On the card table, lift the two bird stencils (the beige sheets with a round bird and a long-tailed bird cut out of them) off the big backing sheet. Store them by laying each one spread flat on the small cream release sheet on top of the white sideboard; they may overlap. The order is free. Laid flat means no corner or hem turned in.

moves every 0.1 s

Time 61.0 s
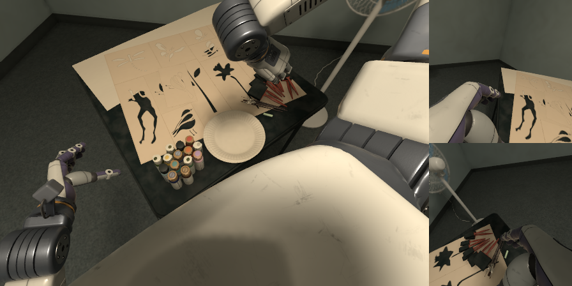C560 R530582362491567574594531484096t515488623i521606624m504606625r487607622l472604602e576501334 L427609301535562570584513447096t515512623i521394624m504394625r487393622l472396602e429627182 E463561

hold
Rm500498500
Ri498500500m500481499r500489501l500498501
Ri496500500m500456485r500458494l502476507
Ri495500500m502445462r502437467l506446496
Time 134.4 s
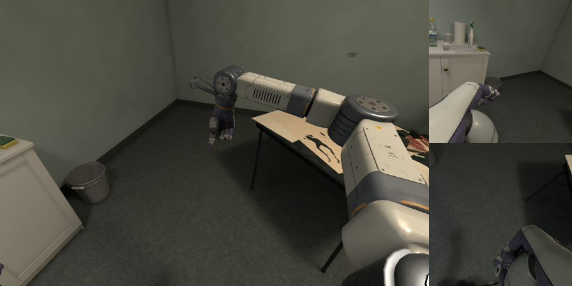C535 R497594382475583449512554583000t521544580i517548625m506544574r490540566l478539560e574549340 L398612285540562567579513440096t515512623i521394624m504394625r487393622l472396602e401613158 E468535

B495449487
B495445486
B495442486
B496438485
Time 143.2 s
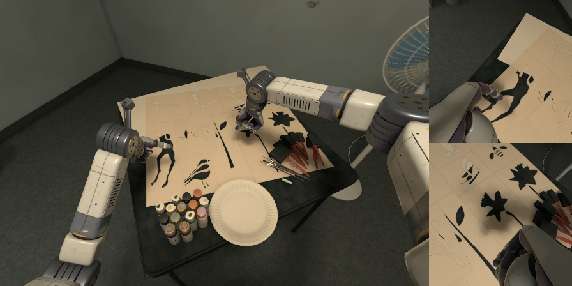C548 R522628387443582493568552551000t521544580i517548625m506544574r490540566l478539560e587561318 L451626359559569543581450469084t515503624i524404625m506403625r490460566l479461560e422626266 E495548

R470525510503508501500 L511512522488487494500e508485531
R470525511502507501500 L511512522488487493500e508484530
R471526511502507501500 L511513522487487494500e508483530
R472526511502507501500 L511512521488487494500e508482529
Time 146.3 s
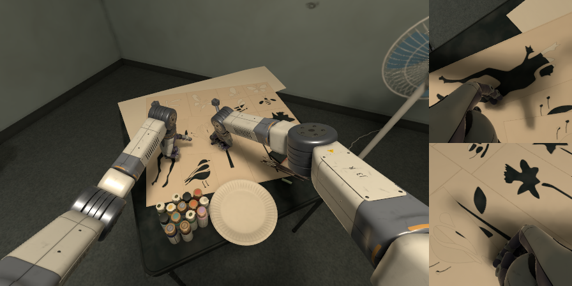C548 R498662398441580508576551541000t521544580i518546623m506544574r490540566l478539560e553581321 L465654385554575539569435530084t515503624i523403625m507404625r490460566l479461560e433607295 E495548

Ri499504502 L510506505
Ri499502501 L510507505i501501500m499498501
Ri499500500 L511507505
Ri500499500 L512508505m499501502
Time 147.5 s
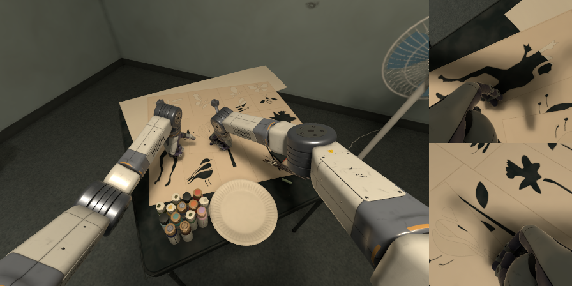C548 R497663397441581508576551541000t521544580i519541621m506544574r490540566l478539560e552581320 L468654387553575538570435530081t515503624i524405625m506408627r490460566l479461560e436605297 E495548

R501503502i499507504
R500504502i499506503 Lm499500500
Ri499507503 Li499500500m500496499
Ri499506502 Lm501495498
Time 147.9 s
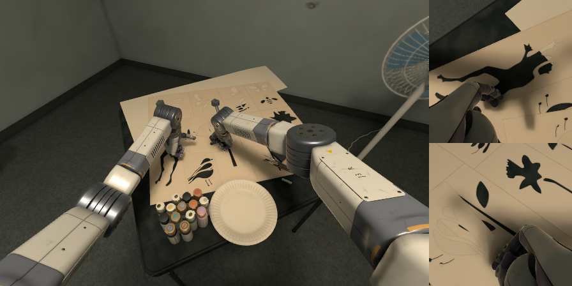C548 R498663398441580508575551541000t521544580i518542622m506544574r490540566l478539560e552582321 L468654387554574539569434529081t515503624i525405625m505409627r490460566l479461560e436605297 E495548

Ri499507502 Li498499500m501495498
Ri498510503 Lm501495498
hold
Ri498511504 Lm500496499
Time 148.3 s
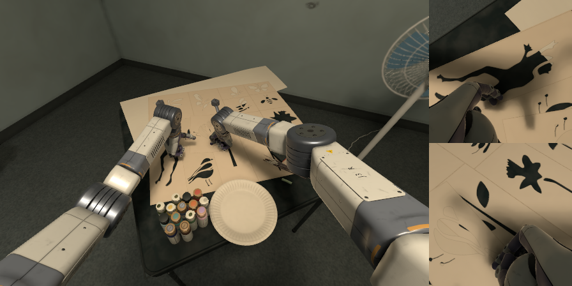C548 R497662398441580508575552541000t521543580i518542623m506544574r490540566l478539560e552582321 L468654387554574540569434529083t515503624i524404625m506405625r490460566l479461560e436605297 E495548

Ri498511504 Lm500496500
Ri498512504 L502506501i498500500
Ri498511504
hold
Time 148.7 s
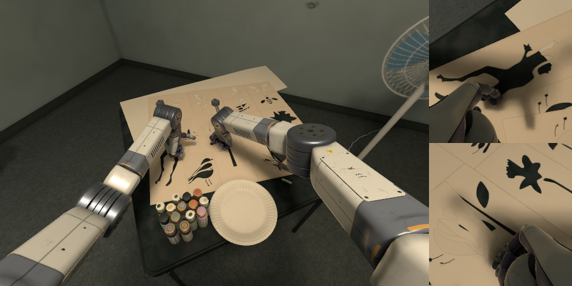C548 R497662398441580508575552541000t521544580i518543623m506544574r490540566l478539560e552582321 L468654387554574540569434529083t515503624i524404625m506405625r490460566l479461560e436605297 E495548

Ri498512504 Lm500495501
Ri497515505 Li498500500
Ri497516505
Ri497514504
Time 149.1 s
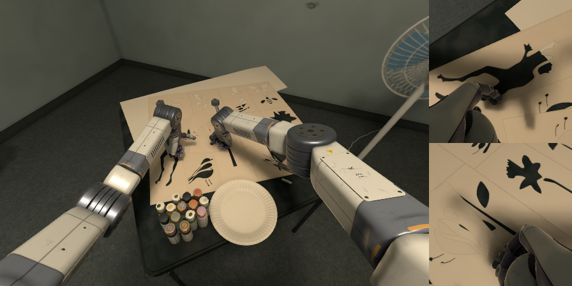C548 R497662398441580508575552541000t521544580i518544623m506544574r490540566l478539560e552581321 L468654387554574539569434529083t515503624i523404625m507405625r490460566l479461560e436605297 E495548

Ri497515504
R500502502i497517504 L501504501m499494501
R500495502i497518505 L500501501
R502489502499500500500 L499498501i501500500
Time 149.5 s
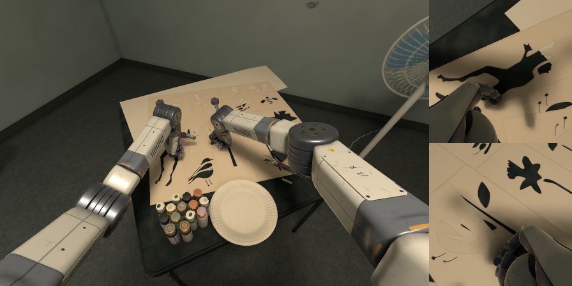C548 R497660397441580507575552541000t521544580i516553625m506544574r490540566l478539560e553581321 L469653387555574539569433529084t515503624i522404625m507404626r490460566l479461560e436605296 E495548

R504485502498501501500i497515503 L498495500
R506481502496502503500i499507501 L497494498
R506477502494503505500i501494499 L495495497
R507478503493503505500i501490499 L494498497m500503499
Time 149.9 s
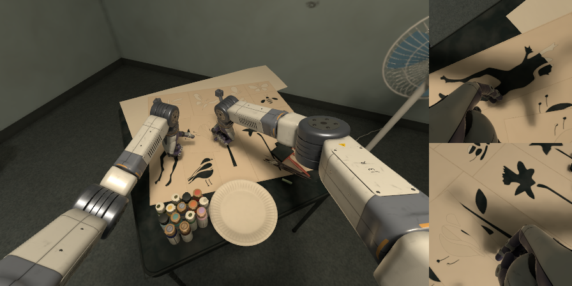C548 R499652398437578504574558535000t521544580i515559627m506544574r490540566l478539560e557577322 L467651386555574539568433529086t515503624i523404625m506400626r490460566l479461560e434606296 E495548

R505483502494502505500i501490498 L494500498m500504499
R504490502496501503500i501494498 L496500499
Ri501495499 Lm500502500
R500499500
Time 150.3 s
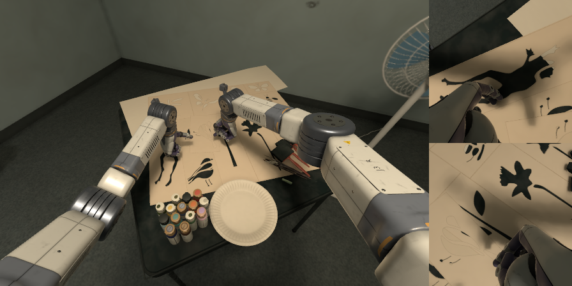C548 R500649398435576502572562531000t521544580i517548625m506544574r490540566l478539560e558575322 L466651385555573539568433529084t515503624i523404625m506403625r490460566l479461560e433606295 E495548

hold
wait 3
R500500499
R499499498
hold
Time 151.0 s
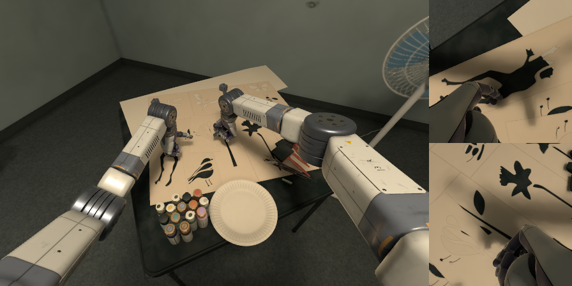C548 R500648398435576502572562531000t521544580i517548625m506544574r490540566l478539560e559575322 L466651385555573539568433529084t515503624i523404625m506404625r490460566l479461560e433606295 E495548

hold
R500500500
hold
Ri500503501m500495500
Ri502508502m500498505
Ri502508502m499504510
Ri502508502m499504511
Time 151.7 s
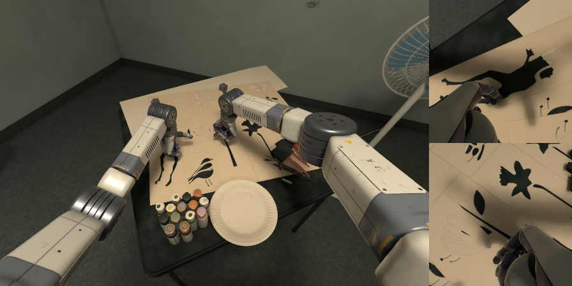C548 R500648398435576502572562531000t521544580i519554626m506542579r490540566l478539560e559575322 L466651385555573539568433529084t515503624i523404625m506404625r490460566l479461560e433606295 E495548

Ri501509501m499505511
Ri501509501m500506510
Ri500510501m500507510
Ri500514501m500508510
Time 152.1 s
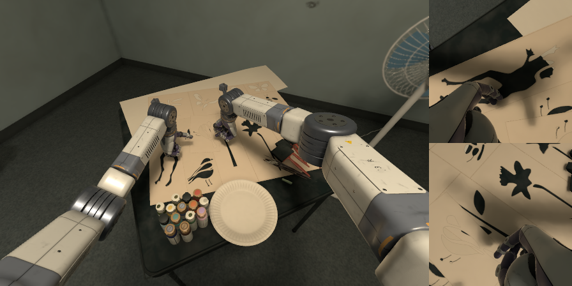C548 R500648398435576502572562531000t521544580i520563627m505548592r490540566l478539560e559575322 L466651385555573539568433529084t515503624i523404625m506404625r490460566l479461560e433606295 E495548

Ri500514501m500509509
Ri501514500m500510509
Ri501514499m500511508
Ri501513499m499512508
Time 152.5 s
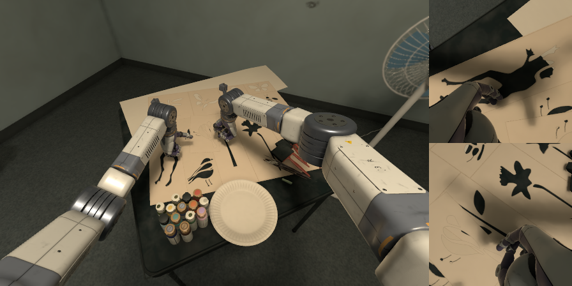C548 R500648398435576502572562531011t521544580i520580628m505560604r490540566l478539560e559575322 L466651385555573539568433529084t515503624i523404625m506404625r490460566l479461560e433606295 E495548

Ri500513498m499513507
Ri500511498m500512506
R500501500m500509505
R500503500m500507504
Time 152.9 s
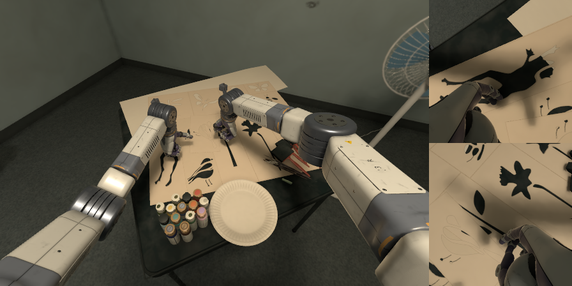C548 R500648398435576502572562531026t521544580i521596626m504575613r490540566l478539560e559575322 L466651385555573539568433529084t515503624i523404625m506404625r490460566l479461560e433606295 E495548

R500505500m500505504 L500501500
R500507500m500505504
R500508500m500504504 L500502500
R500508500m500505503 L500503500
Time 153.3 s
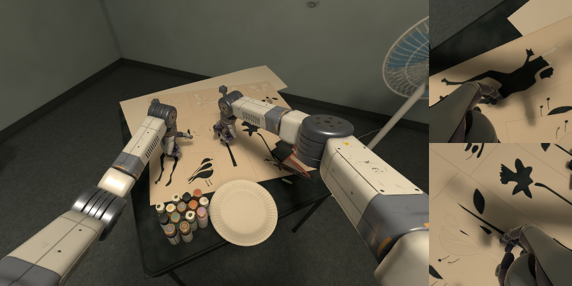C548 R500650398435576502572562531031t521544580i521598626m504582619r490540566l478539560e558577322 L466651385555573539568433529084t515503624i523404625m506404625r490460566l479461560e433606295 E495548

R500508500m500505503 L500504500
R500507500m500505503 L500505500
R501507500m500505503 L500505500
R500505500m500505503 L500505500
